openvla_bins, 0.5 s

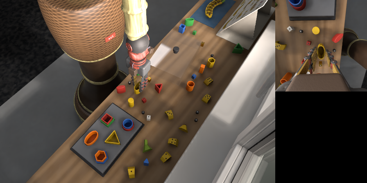R 5 -33 1028, 2 52 86, -81 -49 31, 31. Base. Camera 1684, -2 -52 -85

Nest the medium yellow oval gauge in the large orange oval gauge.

101 133 74 128 128 128 0 128 128 128
